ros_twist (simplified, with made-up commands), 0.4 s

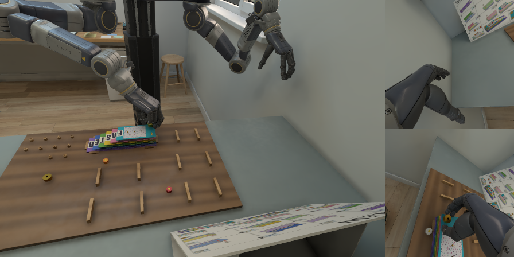R 434 -144 873, 0 -1 -100, 57 82 -1, 27, tips 15 26 124, 23 67 126, 6 68 126, -10 40 66, -21 39 59. L 495 337 1032, 4 1 -100, -99 -10 -4, 96, tips 15 12 123, 21 -106 124, 4 -106 125, -13 -107 122, -28 -104 102. Base. Camera 1000 -305 1311, -67 41 -62, 47 88 8

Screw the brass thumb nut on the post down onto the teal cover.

right_twist: {linear: {x: 0.002, y: 0.000, z: 0.001}, angular: {x: 0.01, y: 0.00, z: 1.43}}
right_gripper: {position: 0.027}
right_thumb: {thumb_x: 0.000, thumb_y: 0.000, thumb_z: 0.000}
right_index: {index_x: 0.000, index_y: 0.000, index_z: 0.000}
right_middle: {middle_x: 0.000, middle_y: 0.000, middle_z: 0.000}
right_ring: {ring_x: 0.000, ring_y: 0.000, ring_z: 0.000}
right_little: {little_x: 0.000, little_y: 0.000, little_z: 0.000}
left_twist: {linear: {x: 0.000, y: 0.000, z: 0.000}, angular: {x: 0.00, y: 0.00, z: 0.00}}
left_gripper: {position: 0.096}
left_thumb: {thumb_x: 0.000, thumb_y: 0.000, thumb_z: 0.000}
left_index: {index_x: 0.000, index_y: 0.000, index_z: 0.000}
left_middle: {middle_x: 0.000, middle_y: 0.000, middle_z: 0.000}
left_ring: {ring_x: 0.000, ring_y: 0.000, ring_z: 0.000}
left_little: {little_x: 0.000, little_y: 0.000, little_z: 0.000}
cmd_vel: {linear: {x: 0.000, y: 0.000}, angular: {z: 0.000}}
